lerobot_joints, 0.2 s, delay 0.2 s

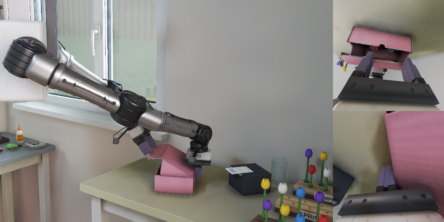R joints 62 1 -78 27 66 -70 -46, 656 -93 978, 0 0 -100, -96 28 0, 0. L joints 53 21 -87 108 23 -79 72, 470 -8 1069, 52 -16 -84, 29 96 0, 70. Torso joints 586. Base. Camera 287 -1632 1573, 15 97 -21, 99 -15 2
{"right_j1.pos": 61.8, "right_j2.pos": 0.5, "right_j3.pos": -77.6, "right_j4.pos": 27.0, "right_j5.pos": 66.2, "right_j6.pos": -70.1, "right_j7.pos": -45.9, "right_grip.pos": 0, "left_j1.pos": 53.2, "left_j2.pos": 21.5, "left_j3.pos": -87.0, "left_j4.pos": 108.2, "left_j5.pos": 23.1, "left_j6.pos": -78.8, "left_j7.pos": 71.9, "left_grip.pos": 75, "t1.pos": 585.9, "forward.pos": 0.0, "left.pos": 0.0, "turn_left.pos": 0.0}

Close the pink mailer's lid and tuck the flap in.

{"right_j1.pos": 61.4, "right_j2.pos": 0.2, "right_j3.pos": -77.7, "right_j4.pos": 26.5, "right_j5.pos": 66.1, "right_j6.pos": -69.7, "right_j7.pos": -46.2, "right_grip.pos": 1, "left_j1.pos": 49.9, "left_j2.pos": 21.6, "left_j3.pos": -90.0, "left_j4.pos": 105.4, "left_j5.pos": 7.2, "left_j6.pos": -72.4, "left_j7.pos": 77.0, "left_grip.pos": 75, "t1.pos": 586.8, "forward.pos": -0.1, "left.pos": 0.0, "turn_left.pos": 0.0}
